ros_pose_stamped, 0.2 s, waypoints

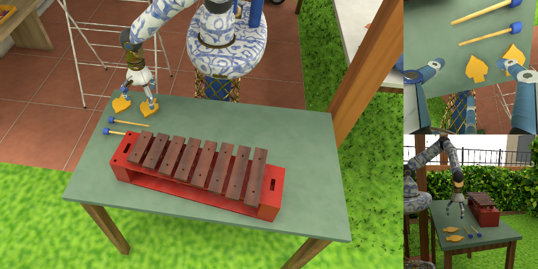R 372 -241 118, 0 0 -100, -72 -69 0, 106, tips 0 -61 147, 52 31 146, -53 31 146. Base. Camera 1114 102 901, -60 -9 -79, -16 99 0
pose: {position: {x: 0.3716, y: -0.2412, z: 0.1176}, orientation: {x: 0.920, y: -0.392, z: 0.001, w: 0.001}}
gripper: {position: 0.1059}
thumb: {thumb_x: 0.0000, thumb_y: -0.0615, thumb_z: 0.1466}
index: {index_x: 0.0523, index_y: 0.0306, index_z: 0.1464}
middle: {middle_x: -0.0525, middle_y: 0.0306, middle_z: 0.1463}
base: {forward: 0.0000, left: 0.0000, turn_left: 0.000}

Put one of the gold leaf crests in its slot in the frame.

pose: {position: {x: 0.3571, y: -0.2455, z: 0.0993}, orientation: {x: 0.862, y: -0.507, z: 0.000, w: 0.001}}
gripper: {position: 0.1063}
thumb: {thumb_x: 0.0000, thumb_y: -0.0614, thumb_z: 0.1467}
index: {index_x: 0.0529, index_y: 0.0308, index_z: 0.1462}
middle: {middle_x: -0.0528, middle_y: 0.0308, middle_z: 0.1463}
